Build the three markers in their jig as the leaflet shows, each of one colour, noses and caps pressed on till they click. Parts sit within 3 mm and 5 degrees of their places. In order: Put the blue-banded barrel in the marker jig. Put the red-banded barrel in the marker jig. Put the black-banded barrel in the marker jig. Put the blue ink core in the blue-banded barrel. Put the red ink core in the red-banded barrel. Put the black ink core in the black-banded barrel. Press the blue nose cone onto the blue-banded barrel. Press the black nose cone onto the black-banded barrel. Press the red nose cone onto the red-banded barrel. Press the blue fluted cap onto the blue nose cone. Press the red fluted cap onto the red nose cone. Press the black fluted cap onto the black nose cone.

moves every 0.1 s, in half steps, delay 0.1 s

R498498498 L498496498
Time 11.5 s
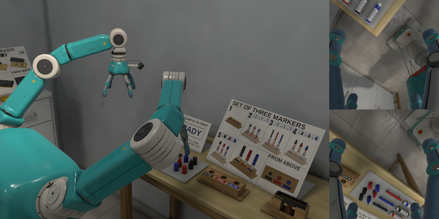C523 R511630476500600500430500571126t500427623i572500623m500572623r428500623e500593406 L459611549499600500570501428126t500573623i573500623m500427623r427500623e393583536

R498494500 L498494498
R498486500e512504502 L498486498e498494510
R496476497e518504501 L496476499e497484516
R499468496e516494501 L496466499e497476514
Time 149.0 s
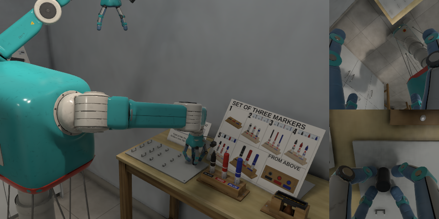C523 R540683542500600500400500491032t500477623i523500623m500522623r477500623e523605476 L449549574499600500583501444126t500573623i573500623m500427623r427500623e395533544

R500498498
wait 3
Rt500504501i495500500m500496501r506500500
hold
Rt500505500i495500500m500496500r506500500
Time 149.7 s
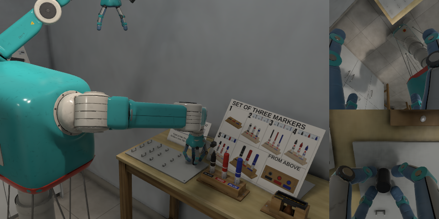C523 R540684542500600500400500491031t500478623i522500623m500522623r478500623e523605476 L449549574499600500583501444126t500573623i573500623m500427623r427500623e395533544

Rt500506500i495500500m500494500r506500500
Rt500506500i495500500m500494500r506500500
Rt500506500i495500500r506500500
Rt500501499i499500499r501500499
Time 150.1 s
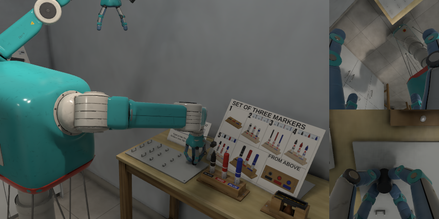C523 R540684542500600500400500491019t500484624i517500624m500517624r484500624e523605476 L449549574499600500583501444126t500573623i573500623m500427623r427500623e395533544

Rt500509495i487500493m500487493r514500492
Rt500517490i476500485m500476485r525500484
Rt500523485i469500478m500469477r532500477
R500488498r530500478
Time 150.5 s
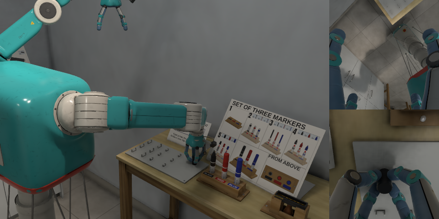C523 R540684542500600500400500491015t500486623i515500623m500514623r486500623e523605476 L449549574499600500583501444126t500573623i573500623m500427623r427500623e395533544

R500472498
R500452498
R499434496m500471479
R503416493
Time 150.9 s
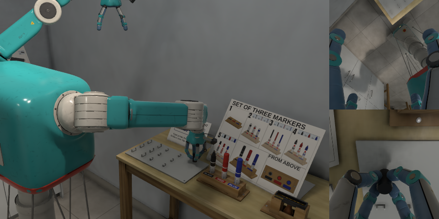C523 R540679542500600500400500491014t500487623i514500622m500514623r487500623e524602474 L449549574499600500583501444126t500573623i573500623m500427623r427500623e395533544

R507404485
R513398472
R523404455e524444450
R532422437e524450439
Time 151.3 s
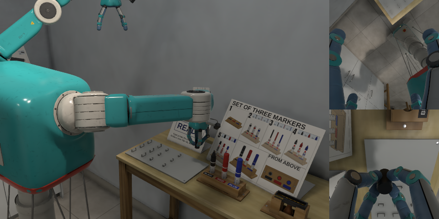C523 R542659538501600500400501491014t500487623i514500622m500514623r487500623e529591468 L449549574499600500583501444126t500573623i573500623m500427623r427500623e395533544

R541442422500500502500
R541466420
R538488430
R528502448
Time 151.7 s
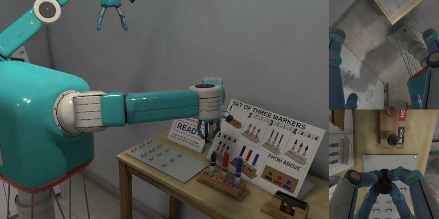C523 R550646523500600500400500491014t500487623i514500622m500514623r487500623e534583453 L449549574499600500583501444126t500573623i573500623m500427623r427500623e395532544

R517504466
R510504479
R504500491
hold
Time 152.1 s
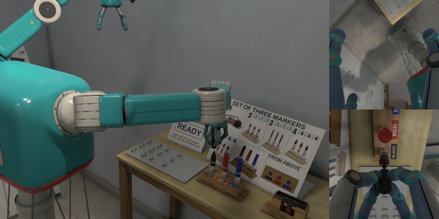C523 R555648515500600500400500491014t500487623i514500622m500514623r487500623e535583446 L449549574499600500583501444126t500573623i573500623m500427623r427500623e395532544

hold
R500504500
R500514500
R500522498
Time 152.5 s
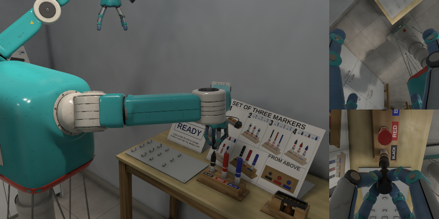C523 R555649515500600500400500491014t500487623i514500622m500514623r487500623e535583446 L449549574499600500583501444126t500573623i573500623m500427623r427500623e395532544

R500526498502500500500
R498526500
R498522500
R498516498
